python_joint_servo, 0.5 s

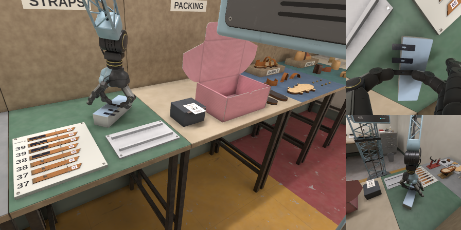R joints -32 82 -40 87 -100 -37 99, 782 64 70, 11 0 -99, 83 54 9, 38, tips 0 -33 157, 30 108 170, 0 28 159, -30 112 167. Torso joints 784. Base. Camera 12 442 496, 64 -60 -49, -66 -75 5
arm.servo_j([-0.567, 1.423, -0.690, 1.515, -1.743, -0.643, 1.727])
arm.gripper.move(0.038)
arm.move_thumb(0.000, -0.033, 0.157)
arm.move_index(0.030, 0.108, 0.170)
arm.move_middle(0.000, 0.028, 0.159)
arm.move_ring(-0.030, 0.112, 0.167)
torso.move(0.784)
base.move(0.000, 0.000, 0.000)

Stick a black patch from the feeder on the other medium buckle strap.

arm.servo_j([-0.622, 1.298, -0.568, 1.735, -1.207, -0.474, 1.009])
arm.gripper.move(0.023)
arm.move_thumb(0.000, -0.032, 0.157)
arm.move_index(0.030, 0.107, 0.170)
arm.move_middle(0.000, 0.026, 0.158)
arm.move_ring(-0.030, 0.115, 0.166)
